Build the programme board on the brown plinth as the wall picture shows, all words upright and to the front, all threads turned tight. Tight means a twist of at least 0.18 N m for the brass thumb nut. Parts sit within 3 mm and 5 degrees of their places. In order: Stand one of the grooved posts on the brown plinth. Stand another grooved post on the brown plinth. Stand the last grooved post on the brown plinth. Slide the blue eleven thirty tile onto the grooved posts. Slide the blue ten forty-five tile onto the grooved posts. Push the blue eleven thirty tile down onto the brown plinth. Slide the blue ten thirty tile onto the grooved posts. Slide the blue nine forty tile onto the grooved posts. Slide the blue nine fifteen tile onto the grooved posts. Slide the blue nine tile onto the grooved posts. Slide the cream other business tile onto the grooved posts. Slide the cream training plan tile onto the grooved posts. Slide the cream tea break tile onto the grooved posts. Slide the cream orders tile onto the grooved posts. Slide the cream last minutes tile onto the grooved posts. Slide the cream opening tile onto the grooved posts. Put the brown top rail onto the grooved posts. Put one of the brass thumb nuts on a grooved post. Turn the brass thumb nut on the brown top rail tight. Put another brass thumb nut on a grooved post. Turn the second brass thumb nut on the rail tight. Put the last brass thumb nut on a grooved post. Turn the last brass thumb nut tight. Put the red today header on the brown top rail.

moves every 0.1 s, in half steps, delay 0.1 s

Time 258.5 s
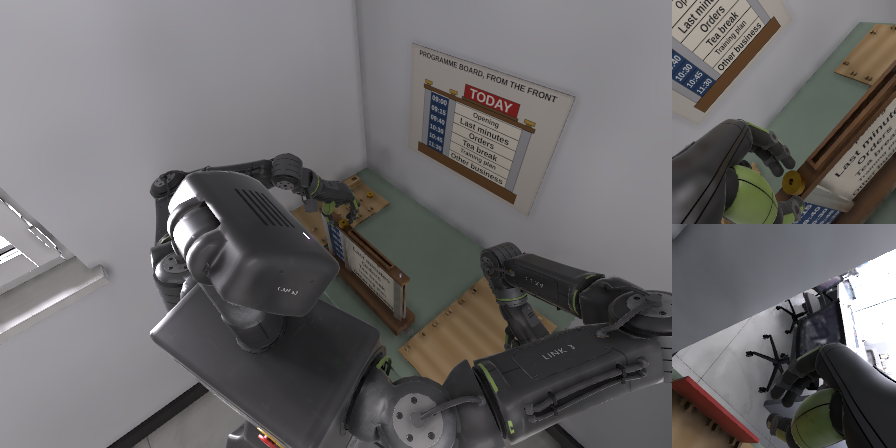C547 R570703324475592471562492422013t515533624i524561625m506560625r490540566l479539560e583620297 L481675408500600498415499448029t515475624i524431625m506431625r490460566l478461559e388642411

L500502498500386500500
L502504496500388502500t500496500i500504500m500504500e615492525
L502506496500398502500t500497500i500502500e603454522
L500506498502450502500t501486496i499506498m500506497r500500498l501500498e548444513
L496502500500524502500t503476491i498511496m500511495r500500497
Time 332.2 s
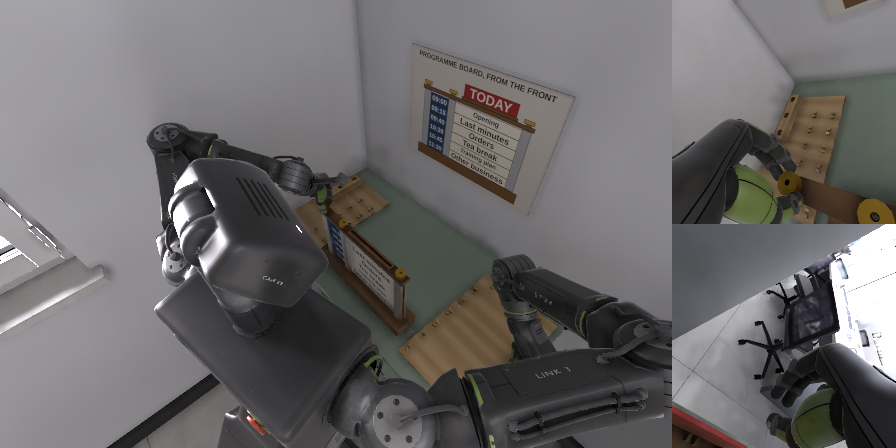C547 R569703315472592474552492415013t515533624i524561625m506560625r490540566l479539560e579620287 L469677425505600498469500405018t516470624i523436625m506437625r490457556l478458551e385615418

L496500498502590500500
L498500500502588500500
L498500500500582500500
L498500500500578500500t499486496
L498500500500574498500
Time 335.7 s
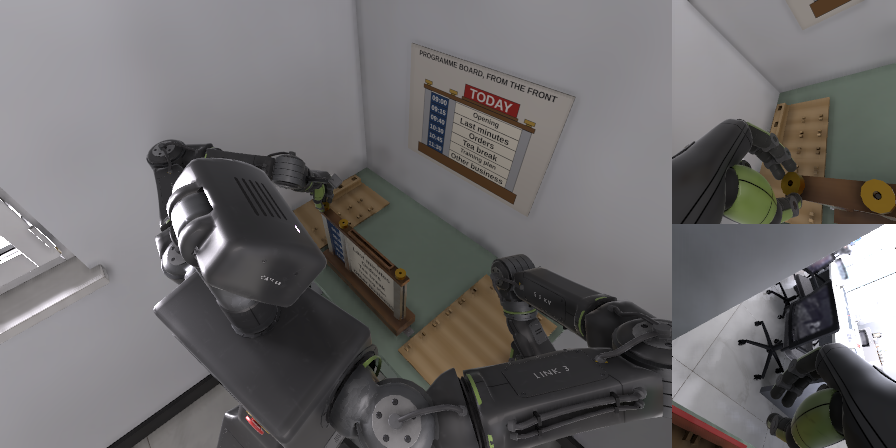C547 R569703316472592474552492415013t515533624i524561625m506560625r490540566l479539560e579620287 L469676425501600499485499401020t514470624i523435625m506435624r490460565l478461559e390623422

L498504498500536500500t502492498i499504499m500504499
L494502499500580500500t502492498i500505499r500500497l501500497
L494500499500596502500t501491498m500504499r500500497
L496500500500596502500t500490498i500506499m500504499l500500498
L500502500498590500500t499489497m500505498r500500497l500499498
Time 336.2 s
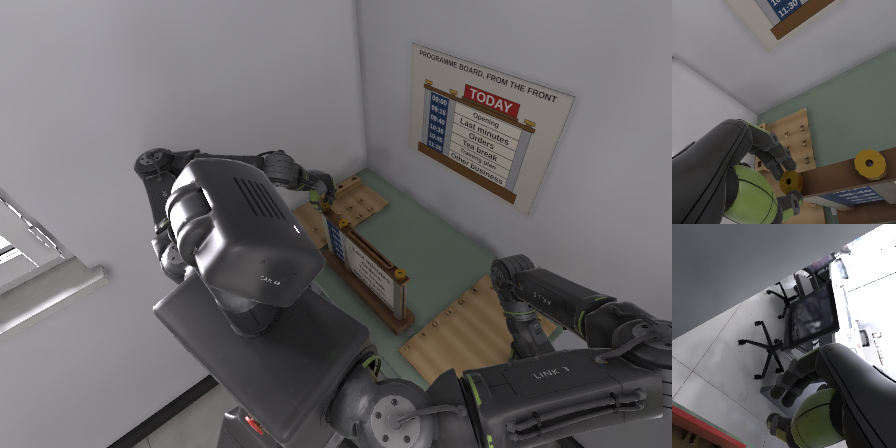C547 R569703315472592474552492415013t515533624i524561625m506560625r490540566l479539560e579620287 L469676425500600499428499431019t516469624i524435625m506436624r491460561l479461555e375626414

L500500500498584498500t499488497i499507498l500499498
L498500500500582498500
L498500500500582498500r499499498l500499498
L500500500500582498500
Re500500500 L500500500500586498500e530494519
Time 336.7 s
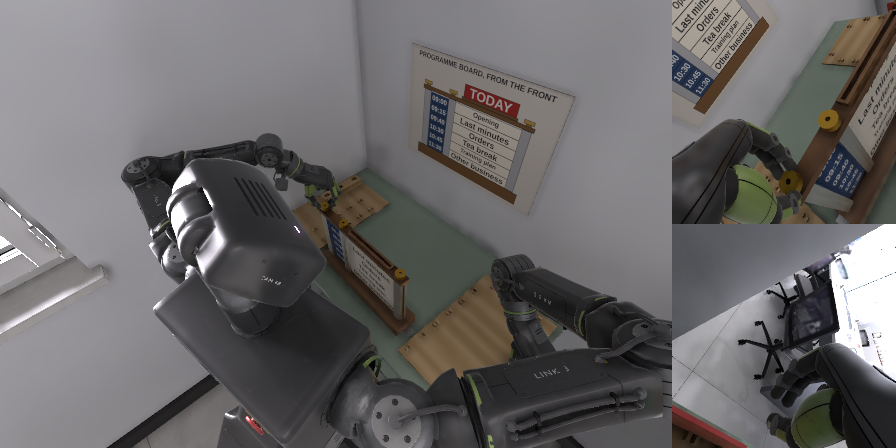C547 R569703316472592474552492415013t515533624i524561625m506560625r490540566l479539560e579620287 L469676426500600499400500508018t515469624i524436625m506436624r490459557l478459552e372627412

L500500500498592500500r500499499l500499499
L500500500498594500500e558508534
L500500500500590500500
L500500498500582500500t500492498i499505499m500504499
L500500498498556500500t500498500i500501500m500501500
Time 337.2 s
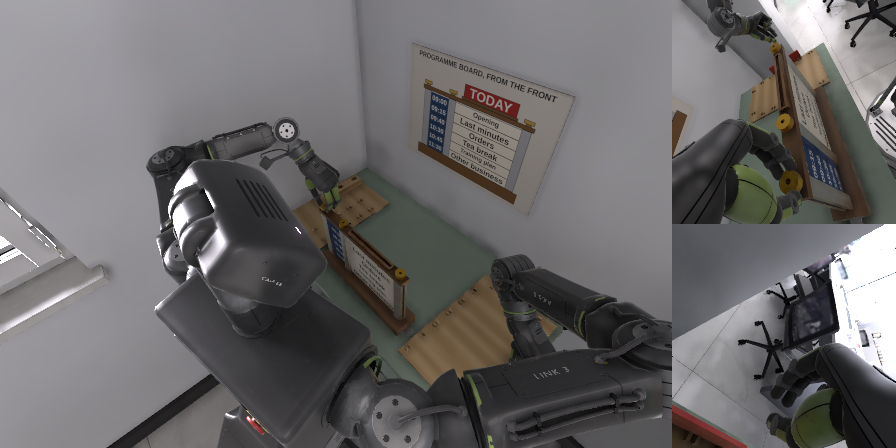C547 R569703316472592474552492415013t515533624i524561625m506560625r490540566l479539560e579620287 L469676426499600500435500576019t515469624i524435625m506436624r490458557l478458551e386628420

L500498498t500501500i500499500m500499500
L498494498500470500500t500503500i500496500m500496500
L498490498502424500500
L496490496502406498500i500498500m500498500
L498490496500404498500t500502500r500501502l500501501
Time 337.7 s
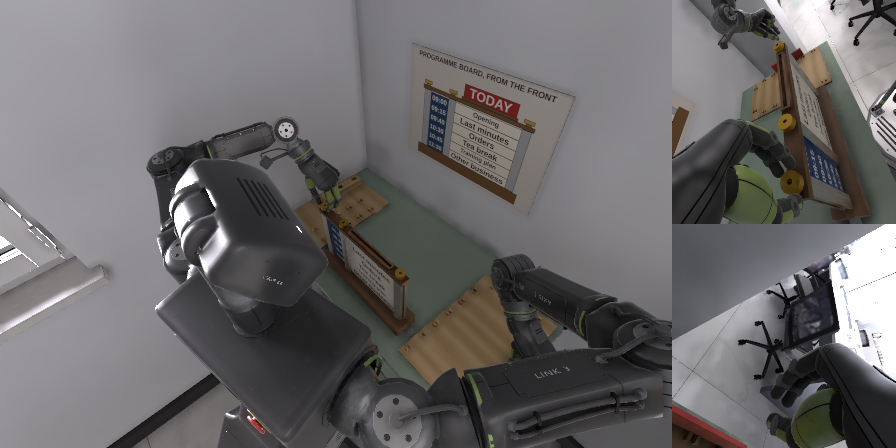C547 R569703316472592474552492415013t515533624i524561625m506560625r490540566l479539560e579620287 L469675426499600500407499537025t515472624i524432625m506432624r490458557l478458551e378628417

L500494496500406498500t500502500r500500504l501503503
L502496498500412498500t500502500r500501504l500502503e468494477
L502498498500416498500t500502500m500499501l501501505
L500498498500416500500r500501505
L500498496500414500500l501500504
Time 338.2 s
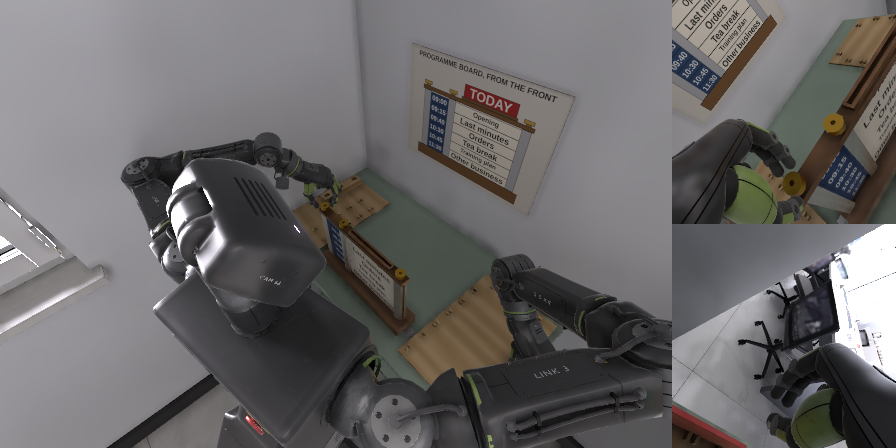C547 R569703316472592474552492415013t515533624i524561625m506560625r490540566l479539560e579620287 L469675426500600499406499466028t515475624i524432625m506431625r490460562l479461556e370627411

L500496496500412498500t500496500i499504500m500505500r500500504l500500503
L500500498500408498500
L502502500500404500500t500496500i500504500
L502504498500402500500t500499500i499500500m500500499
L502508498500406500500t501496499i500501500m500502499r500500498l500500499
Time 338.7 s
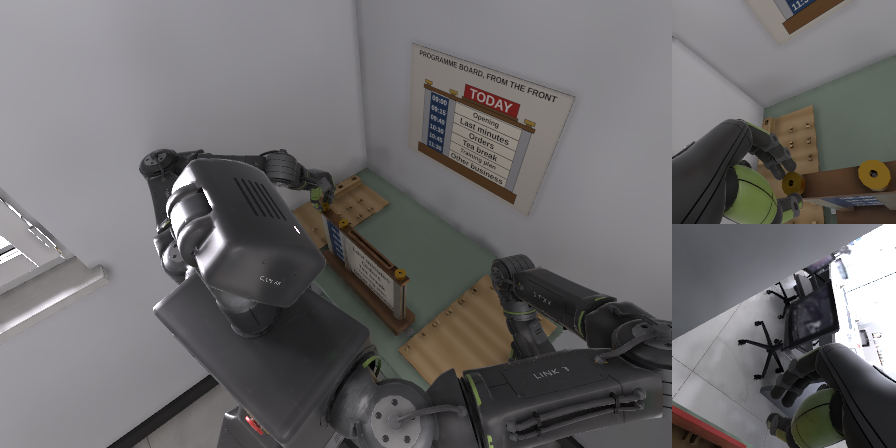C547 R569703316472592474552492415013t515533624i524561625m506560625r490540566l479539560e579620287 L469675425501600498465499406021t515471624i524435625m506435625r490460566l479461559e385627420

L500508498500458500500t501495498i499501499r500500497l500500497
Re500498500 L498504498500530502500t501492498i500505499m500505499e471516489
L494502499498578502500t501491498r500500497l501499497
L494500499500598500500i500505499m500505498r500500497
L496500500500600500500t499490497i499506498m500505498l501499498
